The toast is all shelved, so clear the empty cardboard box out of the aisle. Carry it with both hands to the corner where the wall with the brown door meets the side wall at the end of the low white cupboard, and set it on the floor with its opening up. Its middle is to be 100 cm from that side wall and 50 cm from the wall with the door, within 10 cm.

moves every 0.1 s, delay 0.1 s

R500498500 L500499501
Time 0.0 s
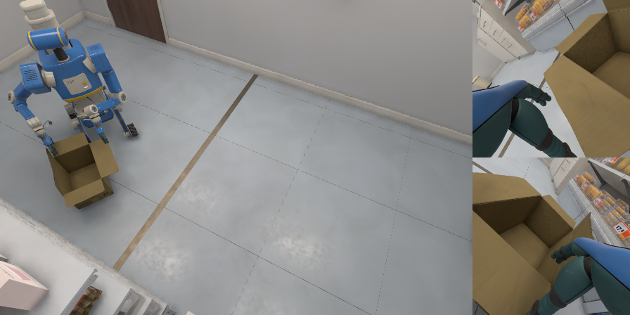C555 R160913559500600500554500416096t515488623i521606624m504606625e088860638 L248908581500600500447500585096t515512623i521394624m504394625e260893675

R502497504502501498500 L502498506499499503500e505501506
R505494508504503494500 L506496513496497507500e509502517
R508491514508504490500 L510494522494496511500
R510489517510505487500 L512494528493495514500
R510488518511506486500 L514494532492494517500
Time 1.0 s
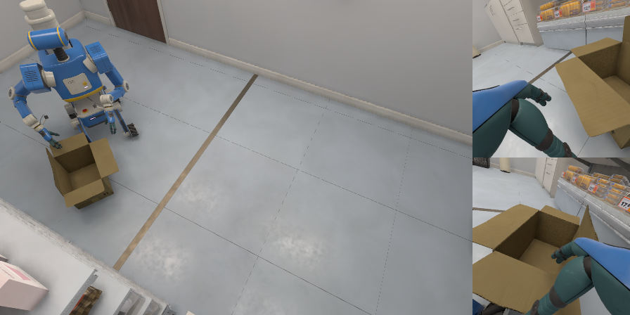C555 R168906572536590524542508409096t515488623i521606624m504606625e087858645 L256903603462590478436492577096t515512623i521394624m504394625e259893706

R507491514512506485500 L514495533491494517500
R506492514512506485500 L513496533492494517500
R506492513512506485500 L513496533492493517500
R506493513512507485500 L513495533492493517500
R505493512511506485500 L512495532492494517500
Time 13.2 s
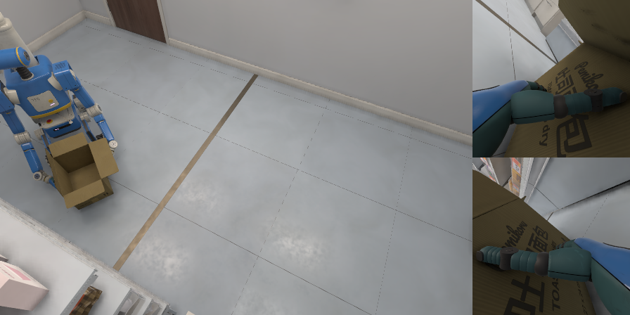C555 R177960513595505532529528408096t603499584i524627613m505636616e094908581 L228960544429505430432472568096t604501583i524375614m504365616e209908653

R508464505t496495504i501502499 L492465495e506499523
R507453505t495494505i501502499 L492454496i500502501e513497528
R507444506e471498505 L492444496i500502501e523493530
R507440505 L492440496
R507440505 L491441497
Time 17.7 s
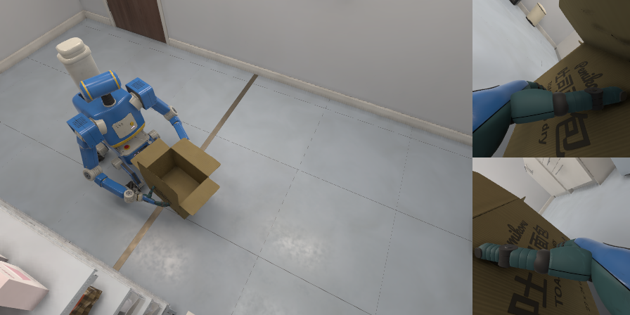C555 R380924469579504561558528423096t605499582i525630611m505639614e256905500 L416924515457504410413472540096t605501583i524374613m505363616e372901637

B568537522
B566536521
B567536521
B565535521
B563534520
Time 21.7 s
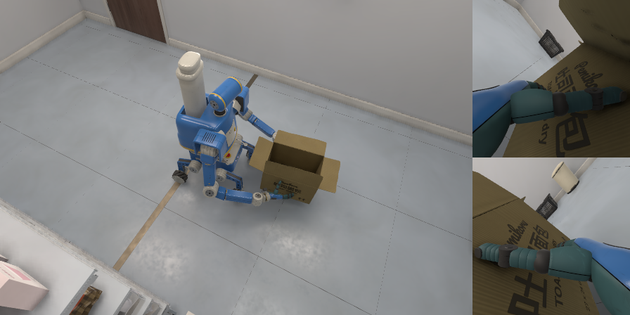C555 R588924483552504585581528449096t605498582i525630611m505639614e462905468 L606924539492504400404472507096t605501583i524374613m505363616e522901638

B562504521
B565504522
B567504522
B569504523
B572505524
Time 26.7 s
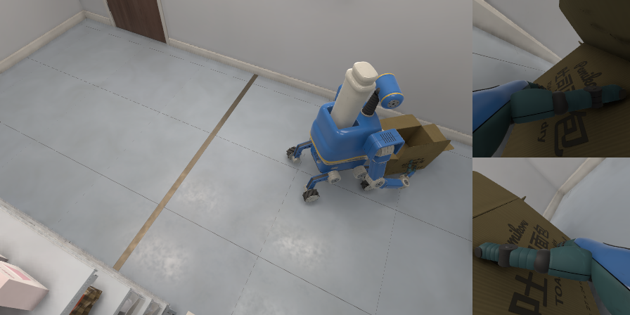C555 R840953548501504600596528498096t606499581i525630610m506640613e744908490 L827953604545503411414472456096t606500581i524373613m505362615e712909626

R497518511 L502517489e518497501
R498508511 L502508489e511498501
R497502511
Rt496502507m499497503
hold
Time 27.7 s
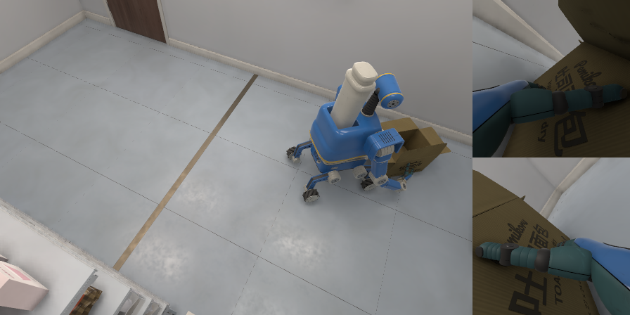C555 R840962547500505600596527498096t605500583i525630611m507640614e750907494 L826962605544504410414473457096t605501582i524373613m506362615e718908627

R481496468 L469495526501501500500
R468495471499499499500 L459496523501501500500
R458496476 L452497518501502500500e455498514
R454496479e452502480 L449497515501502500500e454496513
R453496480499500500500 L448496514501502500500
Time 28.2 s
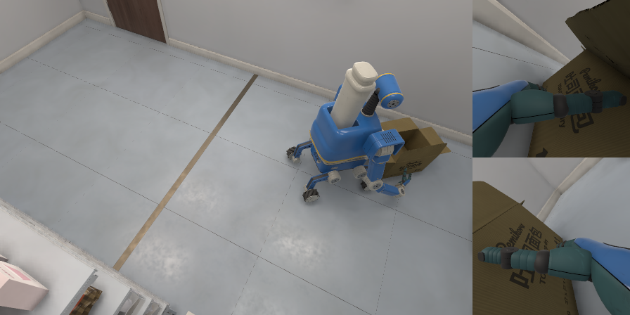C555 R828961534499507600596526500096t602500586i525629611m506638615e736908484 L810961615542507409413473458096t602503586i523374614m505365617e702908634

R452495480 L448495514500502500500
R452492479 L448491513500502500500
R453487478500499501500 L448487511500501501500
R455482478499499503500 L449482508499501503500
R455477479499499505500 L450477506499501505500e450475511
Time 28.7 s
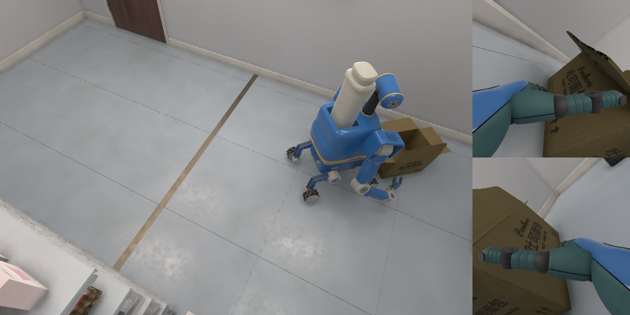C555 R805958524499509600596527499096t602500586i525629611m506638615e711906476 L784958622539508408412473460096t602502586i523374614m505365617e678903637

R456473479500500505500 L452472504498501505500e450471513
R458470479500500505500e456473476 L453470503498500505500e452468510
R460470479500500505500 L455470503498500505500e455466507
R461469480500500505500 L457470503499500505500e459464505
R470476485500500504500 L467476502e470472503
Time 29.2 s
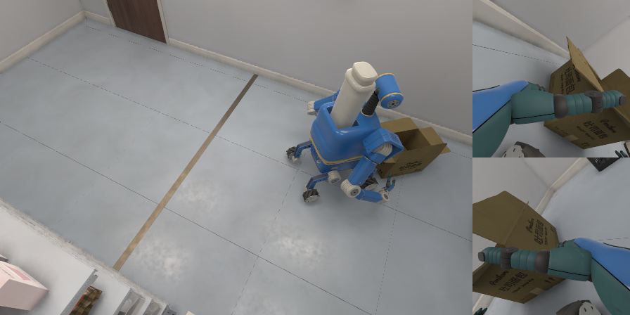C555 R783945513498511599594535499096t602500586i525629611m506638615e688894465 L760945624538510408415464461096t602502586i523374614m505365617e653888642

R484486491 L482486501499500501500e484484501
Le497497500
hold
hold
hold
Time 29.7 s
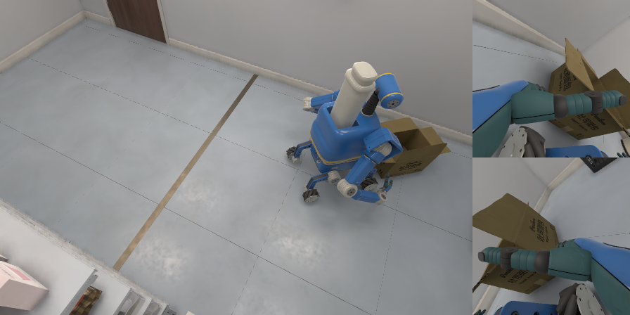C555 R775939509497511599592539498096t602500586i525629611m506638615e681887461 L751939625538510408416461461096t602502586i523374614m505365617e645881643

hold
R500500500 L500500500
R501500500
R501500500
hold
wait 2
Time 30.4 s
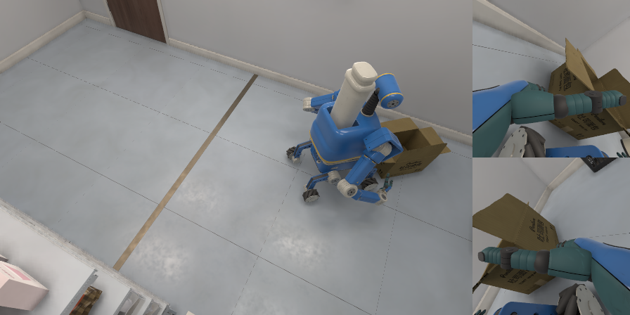C555 R775939509497510599592539499096t602500586i525629611m506638615e681887461 L751939625538510408416461461096t602502586i523374614m505365617e646881643

hold
hold
hold
hold
hold
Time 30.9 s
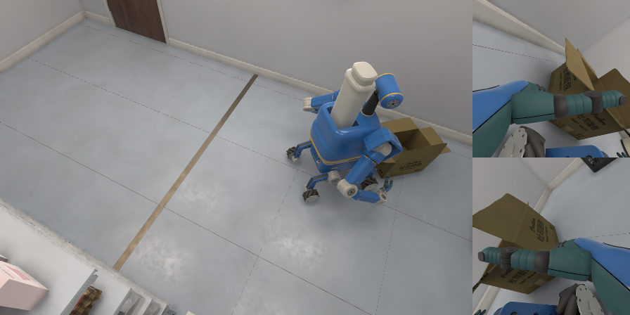C555 R775939509497510599592538499096t602500586i525629611m506638615e681887461 L751939625538510408416461461096t602502586i523374614m505365617e646881643

done
